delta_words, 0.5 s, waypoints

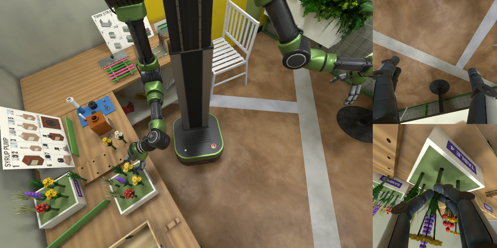R -316 794 224, -39 82 -43, 91 28 -30, 1, tips 0 -11 145, 12 6 146, -12 9 147. L 753 751 599, 0 100 0, -13 0 99, 126, tips 0 75 145, 12 -74 147, -12 -74 147. Base. Camera 942, -7 86 50, 100 8 0

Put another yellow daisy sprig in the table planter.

R down 15 away 1 tipaway 0 close 1t500503499i500501500m500495498 L right 0 tipaway 0 B500500500
